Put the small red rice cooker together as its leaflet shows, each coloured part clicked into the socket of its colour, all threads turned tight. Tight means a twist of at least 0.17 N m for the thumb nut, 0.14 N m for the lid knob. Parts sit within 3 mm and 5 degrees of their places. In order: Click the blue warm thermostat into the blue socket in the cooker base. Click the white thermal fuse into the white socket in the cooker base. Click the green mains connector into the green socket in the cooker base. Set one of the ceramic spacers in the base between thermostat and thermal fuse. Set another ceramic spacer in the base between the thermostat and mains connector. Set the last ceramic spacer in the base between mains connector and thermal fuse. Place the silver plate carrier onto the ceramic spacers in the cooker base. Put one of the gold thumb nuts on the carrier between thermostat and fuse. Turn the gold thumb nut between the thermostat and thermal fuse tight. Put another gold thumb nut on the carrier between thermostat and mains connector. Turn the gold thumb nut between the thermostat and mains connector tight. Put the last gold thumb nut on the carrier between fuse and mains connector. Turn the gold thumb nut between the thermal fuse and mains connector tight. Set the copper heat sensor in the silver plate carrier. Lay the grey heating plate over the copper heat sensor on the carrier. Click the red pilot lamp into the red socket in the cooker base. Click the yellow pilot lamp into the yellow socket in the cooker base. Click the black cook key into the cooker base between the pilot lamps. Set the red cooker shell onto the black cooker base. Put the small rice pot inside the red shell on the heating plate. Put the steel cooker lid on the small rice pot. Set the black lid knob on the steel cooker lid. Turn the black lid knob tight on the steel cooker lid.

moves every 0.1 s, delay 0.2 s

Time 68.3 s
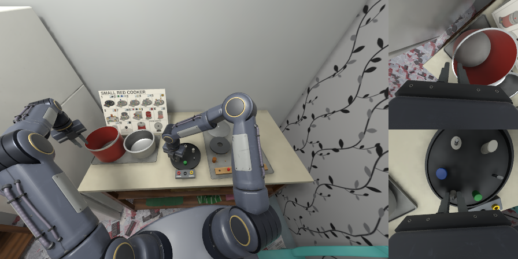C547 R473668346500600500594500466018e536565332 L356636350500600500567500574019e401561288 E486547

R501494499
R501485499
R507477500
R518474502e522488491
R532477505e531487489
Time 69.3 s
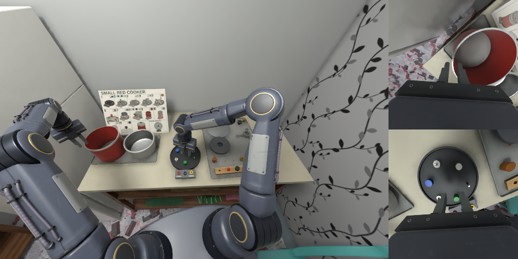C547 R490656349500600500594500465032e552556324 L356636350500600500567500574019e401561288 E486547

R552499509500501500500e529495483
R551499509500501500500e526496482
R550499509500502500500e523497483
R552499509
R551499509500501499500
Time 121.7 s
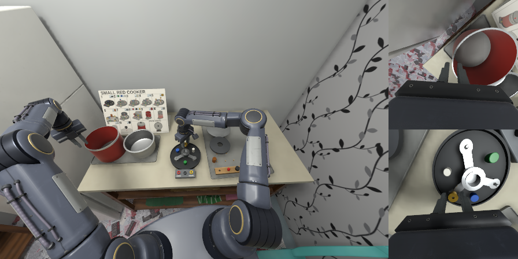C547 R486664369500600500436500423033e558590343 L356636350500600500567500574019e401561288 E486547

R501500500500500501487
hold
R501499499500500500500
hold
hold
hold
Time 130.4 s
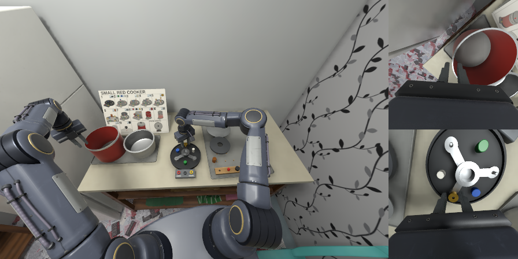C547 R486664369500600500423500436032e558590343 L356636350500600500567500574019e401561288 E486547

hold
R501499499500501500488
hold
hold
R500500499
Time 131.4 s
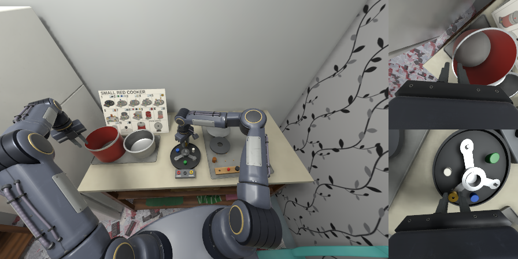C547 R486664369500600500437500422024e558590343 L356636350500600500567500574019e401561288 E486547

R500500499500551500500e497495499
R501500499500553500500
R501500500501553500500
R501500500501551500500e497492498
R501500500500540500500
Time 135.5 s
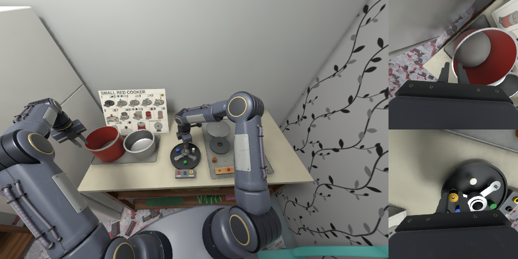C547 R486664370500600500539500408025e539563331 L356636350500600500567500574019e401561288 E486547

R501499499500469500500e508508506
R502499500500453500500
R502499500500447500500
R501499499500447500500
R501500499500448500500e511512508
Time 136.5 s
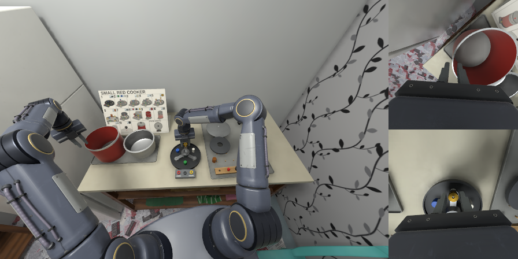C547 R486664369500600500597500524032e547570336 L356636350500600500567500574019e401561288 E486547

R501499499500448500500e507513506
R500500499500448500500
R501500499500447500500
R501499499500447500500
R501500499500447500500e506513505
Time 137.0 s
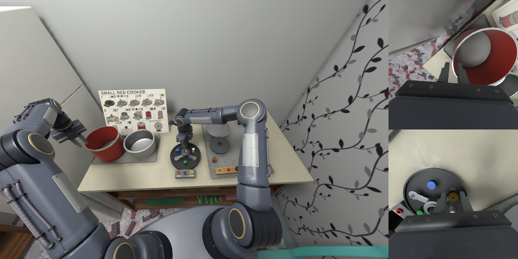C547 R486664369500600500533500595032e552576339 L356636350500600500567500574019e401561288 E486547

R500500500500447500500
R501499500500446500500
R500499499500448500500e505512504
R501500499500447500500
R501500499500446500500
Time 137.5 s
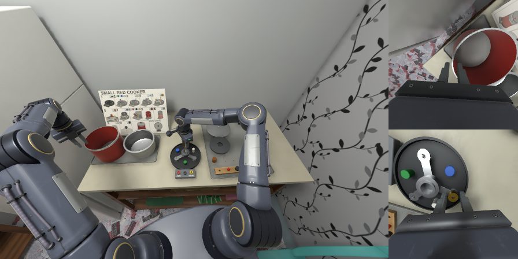C547 R485664369500600500446500584032e554581341 L356636350500600500567500574019e401561288 E486547

R500499499500448501500e504511504
R500499499500448501500
R501500499500448500500
R501500499500447500500e502511503
R501499499500446500500
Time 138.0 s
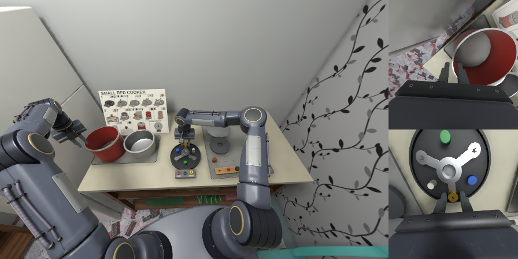C547 R486665369500600500400500501032e557587342 L356636350500600500567500574019e401561288 E486547

R501499500500457500500
R500499499500477500500
hold
hold
R501499499500500500488
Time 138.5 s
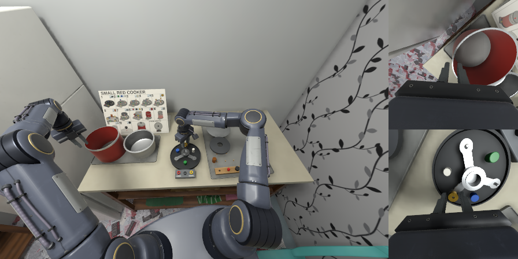C547 R486665369500600500436500423032e558591343 L356636350500600500567500574019e401561288 E486547

hold
hold
hold
R500500499501503500495
R500500499501520500500e500501500
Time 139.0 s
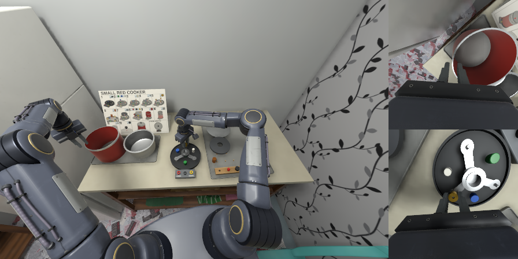C547 R486665369500600500437500422023e558591343 L356636350500600500567500574019e401561288 E486547

R501500499500540500500
R501500499500551500500
R501500499500554500500e497493498
R501500500500553500500
R501500500500552500500
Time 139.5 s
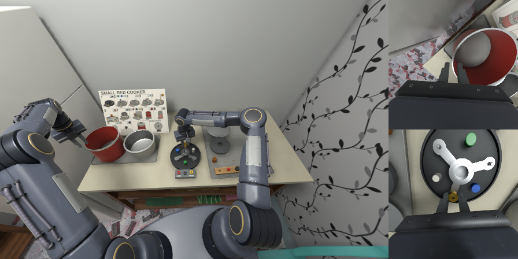C547 R486664369500600500404500472023e557588343 L356636350500600500567500574019e401561288 E486547

R501500500501552500500e497492498
R501500500501553500500
R501500499500553500500
R501500499500554500500e495492497
R501500499500554500500
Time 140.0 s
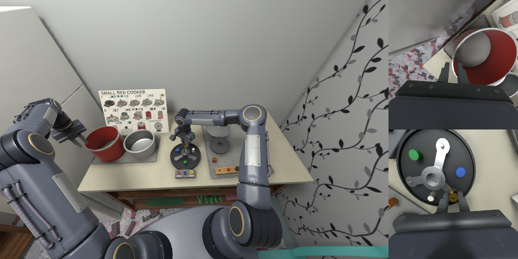C547 R485665369500600500423500564023e555584341 L356636350500600500567500574019e401561288 E486547

R501500499500552500500
R501500499500554500500e494491497
R501500499500554500500
R501500499500553500500
R501500499500551500500e493492497
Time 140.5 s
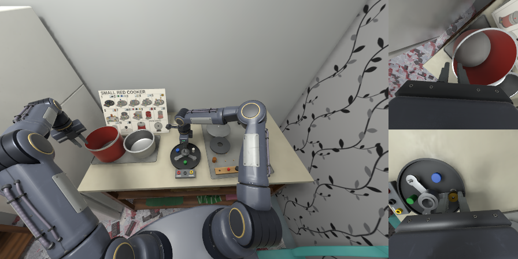C547 R485664369500600500514500599023e553578339 L356636350500600500567500574019e401561288 E486547

R501500499500539500500
R501500499500527500500
R501500499500519500500
R501500499500517500500
R501500499500517500500
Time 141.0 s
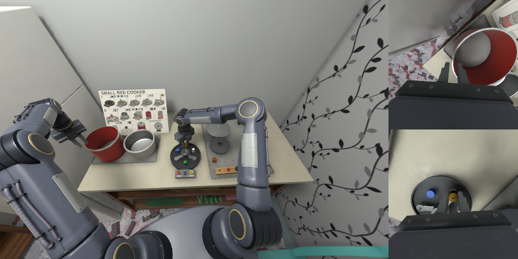C547 R486665370500600500577500564023e550573337 L356636350500600500567500574019e401561288 E486547

R501500499500519500500e498500500
R501500499500531500500
R501500499500544500500
R501500499500551500500
R501500499500553500500e491493496
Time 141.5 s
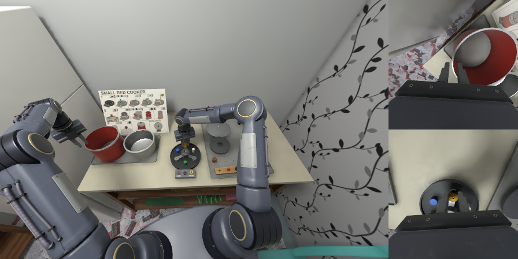C547 R486665370500600500597500523023e548571336 L356636350500600500567500574019e401561288 E486547

R501500499500553500500
R501500499500552500500
R501500499500540500500
R501500499500527500500
R501500499500520500500
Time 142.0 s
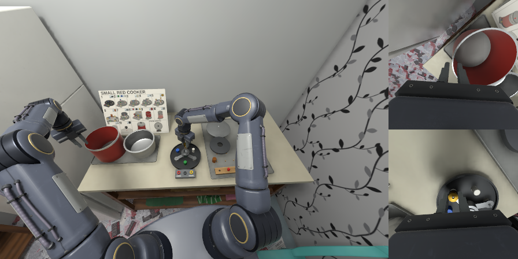C547 R486665370500600500575500434023e543566333 L356636350500600500567500574019e401561288 E486547

R501500499500517500500e497500500
R501500499500517500500
R501500499500517500500
R501500499500510500500
R501500499500503500500
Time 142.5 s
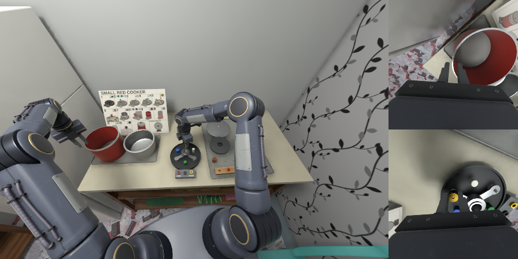C547 R486665370500600500546500411023e540564331 L356636350500600500567500574019e401561288 E486547

hold
hold
R501500499500500500510
hold
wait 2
R500499500500490500500
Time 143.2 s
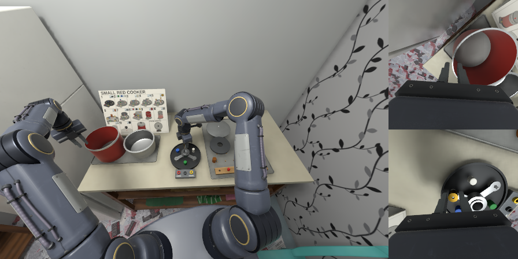C547 R486665369500600500540500408033e539563331 L356636350500600500567500574019e401561288 E486547

R500499500500470500500
R501499499500455500500e511510508
R501499499500449500500
R501499499500448500500
R500499499500449500500
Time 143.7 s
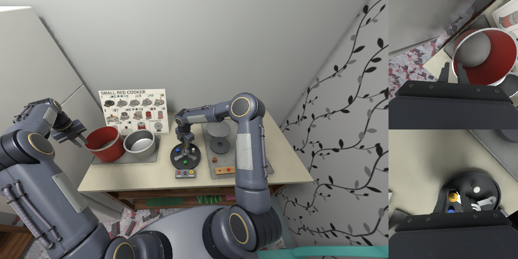C547 R486665369500600500579500438033e542565333 L356636350500600500567500574019e401561288 E486547

R501500499500448500500e510513507
R501500500500448500500
R501499500500449500500
R500499499500448500500e508512507
R500500499500459500500
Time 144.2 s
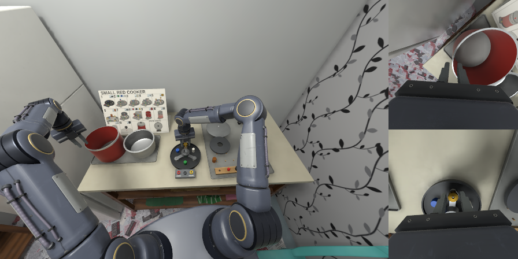C547 R486665370500600500595500530033e547570336 L356636350500600500567500574019e401561288 E486547

R501500499500479500500
R501499499
hold
hold
hold
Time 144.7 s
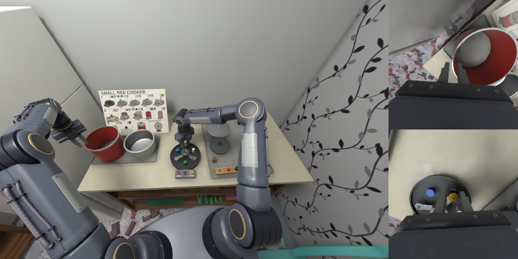C547 R486665369500600500570500571033e550574338 L356636350500600500567500574019e401561288 E486547

R501500499500500500484
hold
hold
R500499499
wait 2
R500499499500501500500
R500499499500509500500
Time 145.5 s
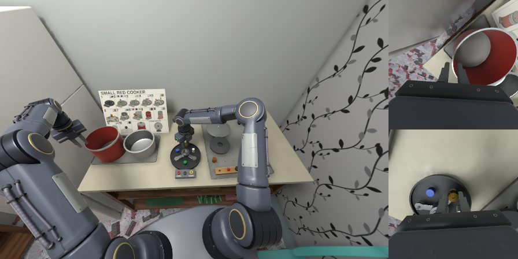C547 R486665369500600500571500571024e550574338 L356636350500600500567500574019e401561288 E486547

R500499499500518500490
R500499499500521500500
R500499499500520500500
R500499500501519500500
R501499500501519500500e498499499
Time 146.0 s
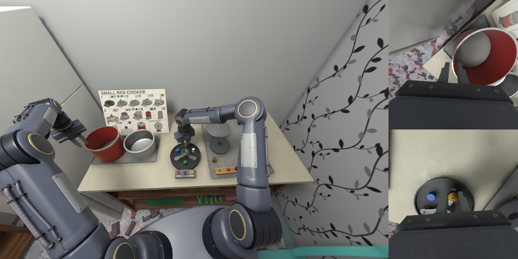C547 R486665369500600500586500551024e549573337 L356636350500600500567500574019e401561288 E486547

R501499500500519500500
R501499500500519500500
R501499500501514500500
R501499500501509500500
R501499499500496500500
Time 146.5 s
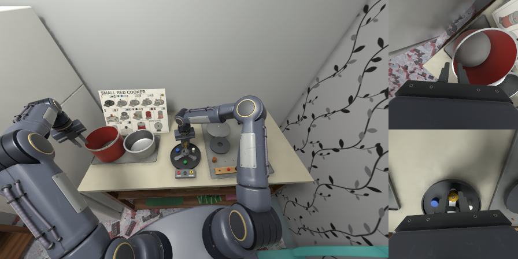C547 R486665369500600500598500521024e547571336 L356636350500600500567500574019e401561288 E486547

hold
hold
hold
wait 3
R501499499500506500500
R501499499500516500500
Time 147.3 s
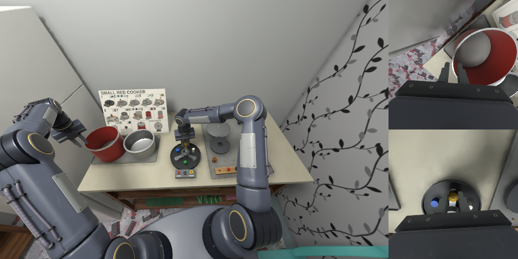C547 R486665369500600500598500520024e547570336 L356636350500600500567500574019e401561288 E486547

R501499499500518500500
R501499499500510500500
hold
hold
R501499500
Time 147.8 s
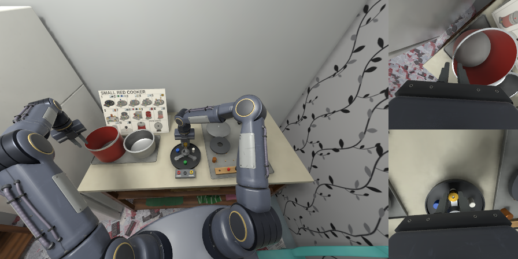C547 R486665369500600500600500502024e546569335 L356636350500600500567500574019e401561288 E486547

hold
hold
R502499501
hold
hold
hold
R501499500500500500510
R501499500500500500508
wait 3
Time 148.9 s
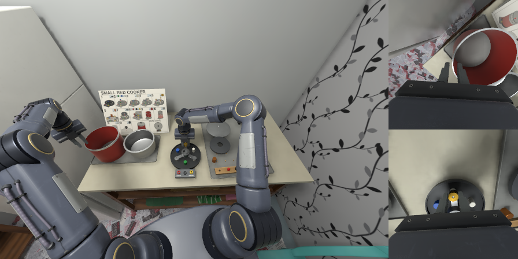C547 R486665369500600499600500501024e546569335 L356636350500600500567500574019e401561288 E486547

hold
R501499499500496500500
R501499499500489500500
R501499499500488500500
hold
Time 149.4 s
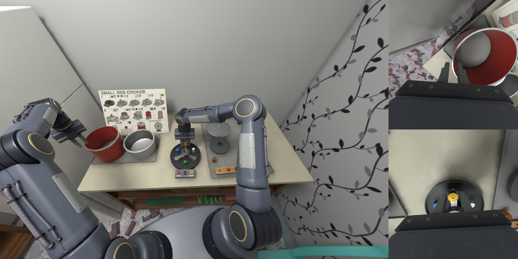C547 R486664370500600499600500506032e546569335 L356636350500600500567500574019e401561288 E486547

hold
R501500499
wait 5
R500500498500500500485
hold
R501499499
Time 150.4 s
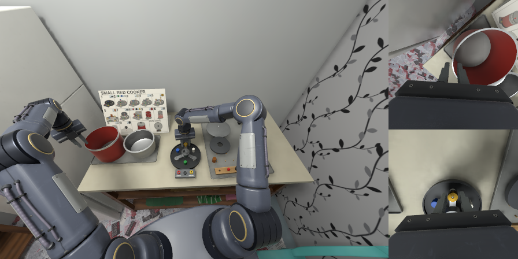C547 R486665370500600499599500514032e547570335 L356636350500600500567500574019e401561288 E486547

hold
hold
hold
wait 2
R501499499500504500490
R501499499500511500500e500501501
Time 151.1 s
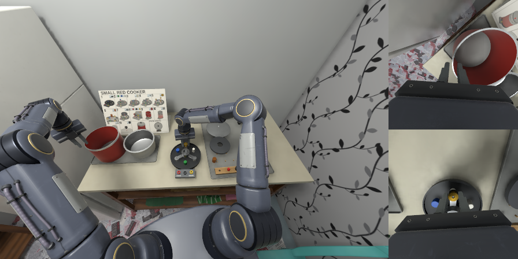C547 R486665369500600499599500514024e547570335 L356636350500600500567500574019e401561288 E486547

R501499499500499500500
hold
hold
hold
hold
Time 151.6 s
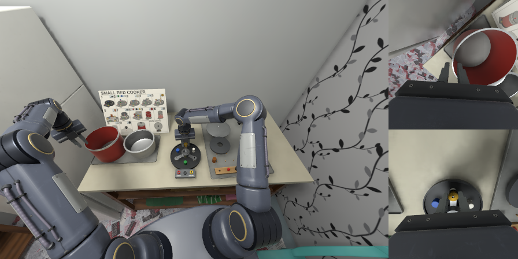C547 R486665369500600499599500513024e547570336 L356636350500600500567500574019e401561288 E486547

hold
hold
R501499500500501500500
R501499500500509500500
R501499500500518500500
R501499499500516500500
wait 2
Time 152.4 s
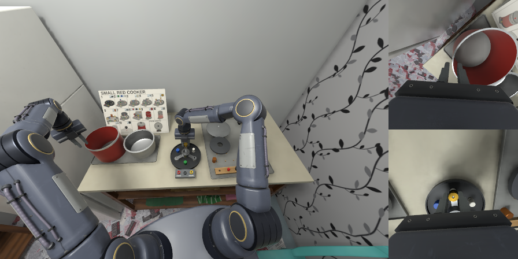C547 R486665369500600499600500500024e546570335 L356636350500600500567500574019e401561288 E486547

R501499499501500500510
R501499499501500500509
hold
hold
hold
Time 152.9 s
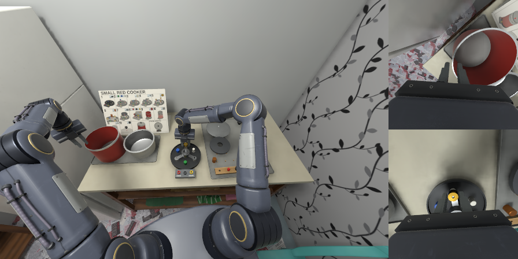C547 R486665369500600499600500493033e546569335 L356636350500600500567500574019e401561288 E486547

R500500500500493500500
R500500500500484500500
R501499499500486500500
R501499499
hold
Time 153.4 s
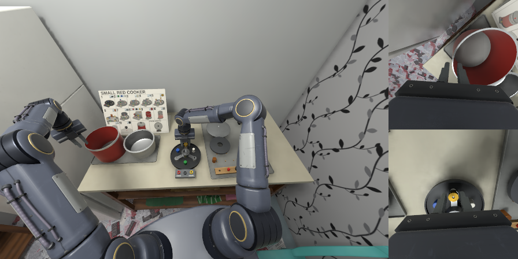C547 R486665370500600499600500508033e546569335 L356636350500600500567500574019e401561288 E486547

hold
R500499499500500500484
hold
hold
hold
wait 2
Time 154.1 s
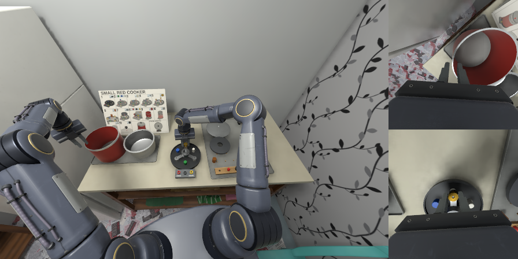C547 R486665369500600499599500510024e546570335 L356636350500600500567500574019e401561288 E486547

R501500499500503500500
R501500499500510500490
R501500499500514500500
R501500499500512500500
R501499499500508500500
R501499500500506500500
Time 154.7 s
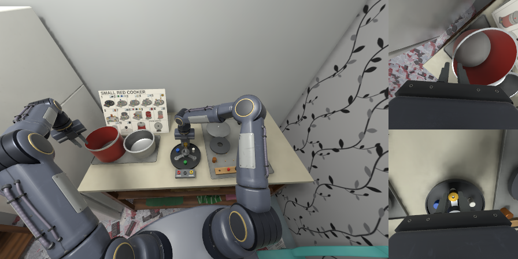C547 R486665369500600499600500501024e546569335 L356636350500600500567500574019e401561288 E486547

R501499500500506500500
R501499500500506500500
R501499500501508500500
R501499499501512500500
R501500499500517500500
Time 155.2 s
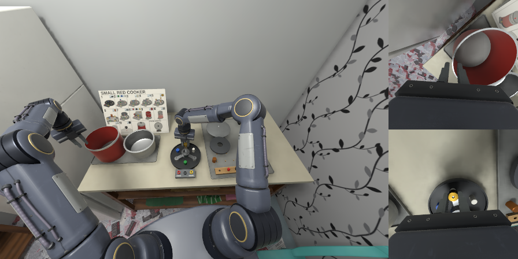C547 R486665369500600499599500485023e545568335 L356636350500600500567500574019e401561288 E486547

R501499499500495500500
hold
hold
hold
hold
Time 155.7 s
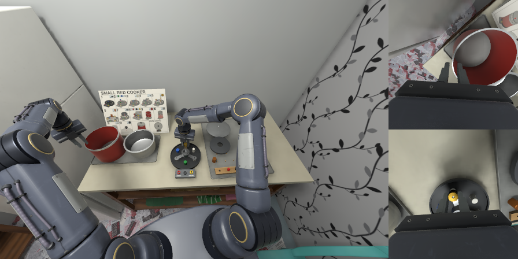C547 R486665369500600499598500481023e544567334 L356636350500600500567500574019e401561288 E486547

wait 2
R501499499500505500500
R501499499500515500500
R501499499500518500500
hold
R501499499500504500500
hold
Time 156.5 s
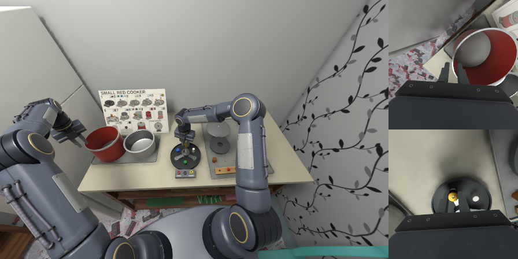C547 R486665369500600499594500466023e543566333 L356636350500600500567500574019e401561288 E486547

R501499500500501500500
R501499500500501500516
hold
hold
R501500499500500500500
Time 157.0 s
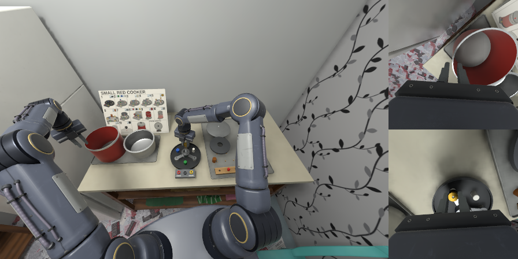C547 R486665369500600499593500463024e543566333 L356636350500600500567500574019e401561288 E486547

hold
hold
R500494499
R501485499
R510479498e512491493
R527479495500499500500e524487489
